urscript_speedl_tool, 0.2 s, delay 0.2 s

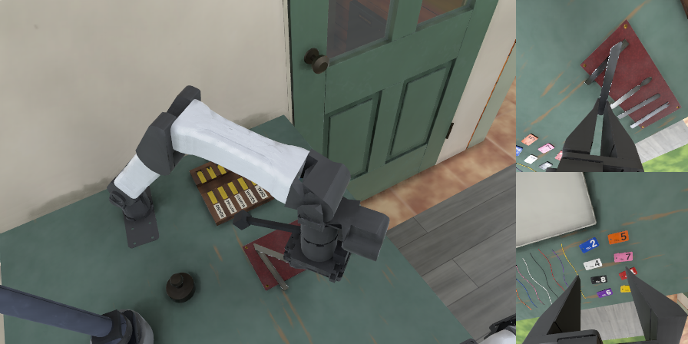R 158 613 59, -4 100 -4, -39 2 92, 75. L 2 664 333, -1 100 0, 45 0 89, 11. Camera 729, -8 77 64, 100 10 0

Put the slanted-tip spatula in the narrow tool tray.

speedl(in_tool([0.000, 0.000, 0.000, 0.00, 0.00, 0.00]), a=5) # right
rq_move(0) # right
speedl(in_tool([0.038, 0.220, -0.002, 0.00, 0.06, -0.82]), a=5) # left
rq_move(252) # left
